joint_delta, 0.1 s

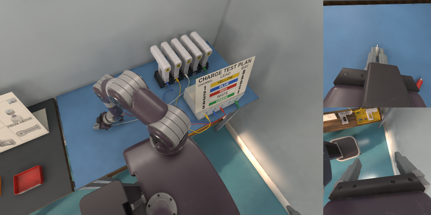R joints 14 -16 5 145 37 37 51, 301 -166 452, 32 29 -90, 95 -11 31, 94. L joints 116 70 47 60 47 -46 -3, -240 532 29, -70 24 -67, 33 94 -1, 11. Torso joints 856. Base. Head 63 63. Camera -33 59 932, 21 40 -89, 89 -45 0

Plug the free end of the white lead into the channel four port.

R502501500500501501498500 L489412536571491488518489 B500500500
